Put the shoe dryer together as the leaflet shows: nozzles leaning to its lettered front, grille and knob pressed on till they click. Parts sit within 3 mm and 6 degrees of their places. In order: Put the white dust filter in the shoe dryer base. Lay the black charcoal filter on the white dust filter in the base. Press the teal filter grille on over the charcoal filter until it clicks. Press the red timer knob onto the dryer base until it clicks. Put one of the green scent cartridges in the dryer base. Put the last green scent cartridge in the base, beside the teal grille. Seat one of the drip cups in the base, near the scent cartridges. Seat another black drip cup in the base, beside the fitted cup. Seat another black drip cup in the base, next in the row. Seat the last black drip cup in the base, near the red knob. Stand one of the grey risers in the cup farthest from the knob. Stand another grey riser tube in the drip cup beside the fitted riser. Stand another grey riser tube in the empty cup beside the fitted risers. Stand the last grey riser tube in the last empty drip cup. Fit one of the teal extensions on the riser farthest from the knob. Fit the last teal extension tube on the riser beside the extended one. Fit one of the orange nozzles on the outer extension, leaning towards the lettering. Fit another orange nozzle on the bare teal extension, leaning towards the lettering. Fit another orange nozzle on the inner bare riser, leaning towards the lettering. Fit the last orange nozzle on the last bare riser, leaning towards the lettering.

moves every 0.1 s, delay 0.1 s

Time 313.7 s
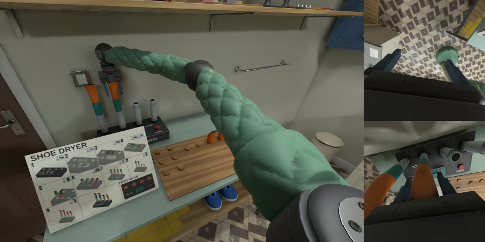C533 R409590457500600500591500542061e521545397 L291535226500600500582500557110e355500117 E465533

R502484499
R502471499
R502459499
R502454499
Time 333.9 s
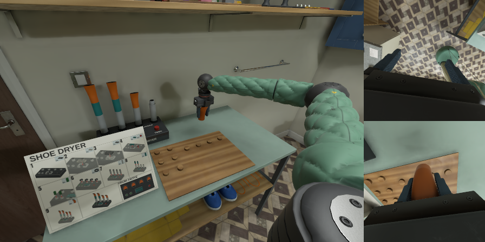C533 R531624458500600499592500540049e628558373 L290535226500600500582500557110e353500118 E465533

R445469514e451492529
R444470514e449491527
R443471515501499500500e445490526
R442471515
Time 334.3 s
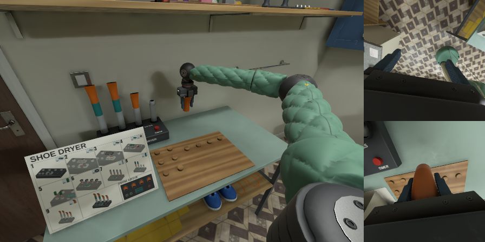C533 R504611466500600499591500541049e604553388 L290536226500600500582500557110e354500117 E465533

R443472515
R443472515
R443475515500499500500
R445478515500499500490
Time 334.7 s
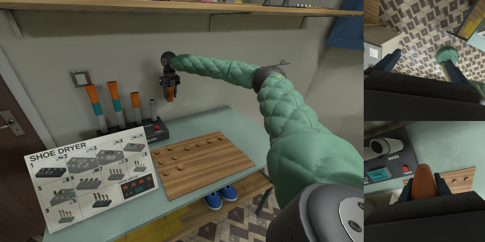C533 R482600472501600499591500542049e586549394 L290535226500600500582500557110e354500117 E465533

R450483513501500501490
R455488511501500501490e442493507
R466497510
R477505507
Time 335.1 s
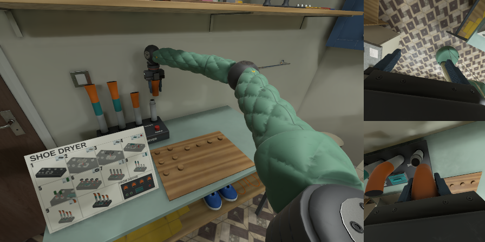C533 R460594479500600499591500542048e559545399 L291536226500600500582500557110e355500117 E465533

R488512504
R498511501
R502507500
hold
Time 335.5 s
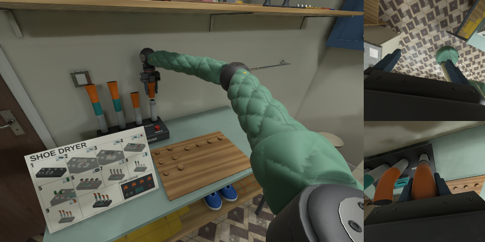C533 R456599480500600500591500542048e556547400 L291535226500600500582500557110e355500117 E465533

hold
hold
hold
hold
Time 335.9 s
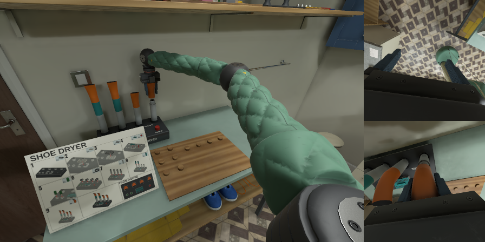C533 R456599480500600500591500542048e555547400 L291535226500600500582500557110e355500117 E465533

R503499500
R504499500
hold
hold
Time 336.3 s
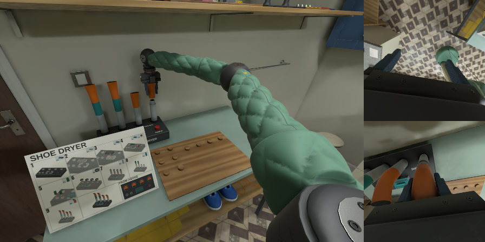C533 R456599480500600500591500542048e556548400 L291535226500600500582500557110e355500117 E465533

hold
R501505499500499499500
R501511498
R501514499
R501512500
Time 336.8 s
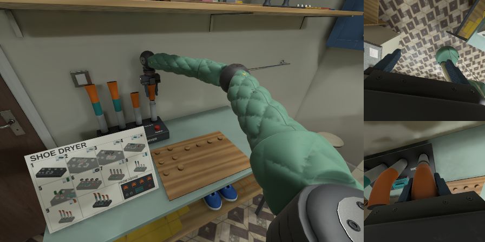C533 R456603480501600500590499543048e555549400 L291535226500600500582500557110e355500117 E465533

R501511499
R502510499
R502511499
R502510500
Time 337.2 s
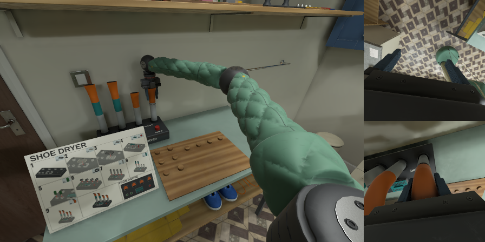C533 R456609480501600500590499543048e555552400 L291535226500600500582500557110e355500117 E465533

R501505500
hold
hold
hold
R502500499499500500513
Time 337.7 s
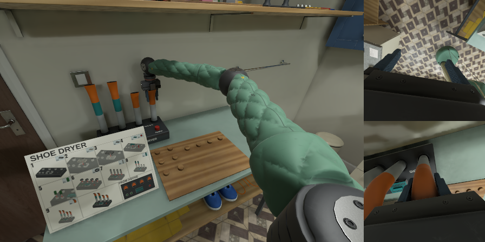C533 R456610480501600500590499543048e555552400 L291535226500600500582500557110e355500117 E465533

hold
hold
hold
hold
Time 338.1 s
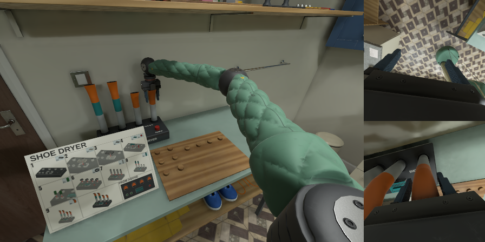C533 R456610479501600499590500543061e555553400 L291535226500600500582500557110e355500117 E465533

hold
R502493500
R502484500
R501471500
R501459499
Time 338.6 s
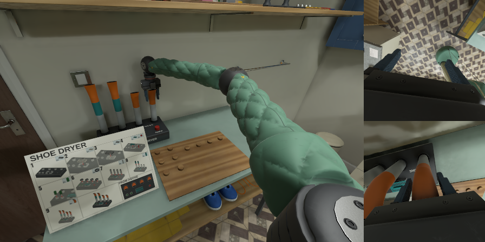C533 R456606480501600499590500543061e555550400 L291535226500600500582500557110e355500117 E465533

R503452499
R505451498
R515459494
R531468488
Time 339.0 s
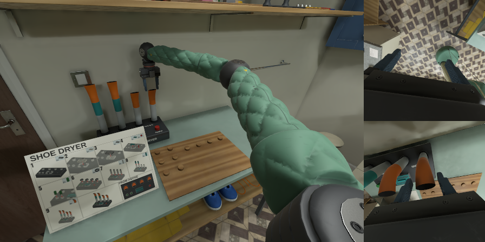C533 R457589479501600499590500543061e555544399 L291535226500600500582500557110e355500117 E465533

R547478484e541491495
R555489480
R556495479
R552499480
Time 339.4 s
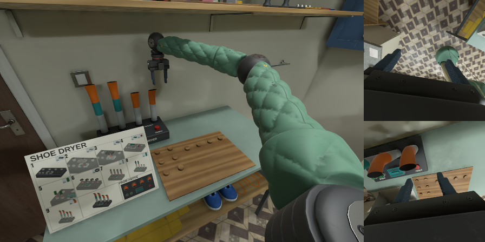C533 R476579472501600500590499543061e580540395 L291535226500600500582500557110e355500117 E465533

R542499483
R534500486
R526500489
R520500492
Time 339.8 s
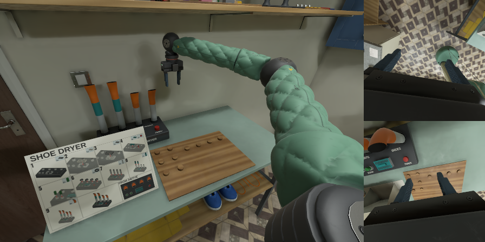C533 R491579465501600499590500543061e592542392 L290535226500600500582500557110e354500117 E465533

R512499496
R505499498
R502499499
hold
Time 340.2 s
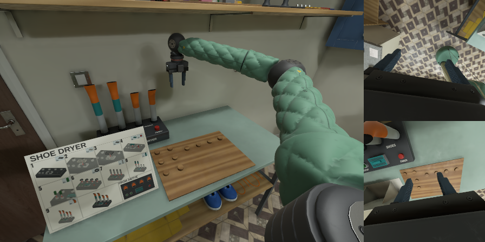C533 R496579463501600499590500543061e598543390 L290535226500600500582500557110e354500117 E465533

hold
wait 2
R501498499
hold
hold
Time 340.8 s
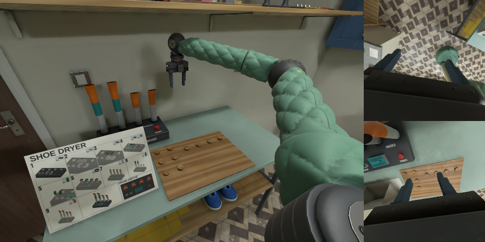C533 R496579463501600499590500543061e598543390 L290536226500600500582500557110e354500117 E465533

hold
hold
hold
hold
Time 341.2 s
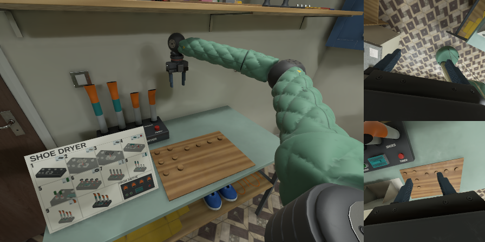C533 R496579463501600499590500543061e598543390 L290536226500600500582500557110e354500117 E465533

hold
hold
hold
hold
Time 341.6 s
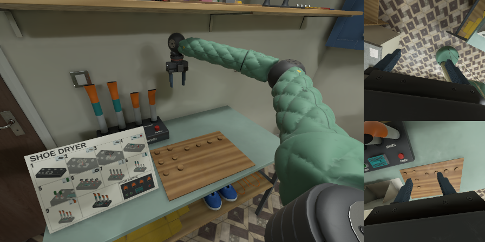C533 R496579463501600499590500543061e598543390 L290536226500600500582500557110e354500117 E465533

done
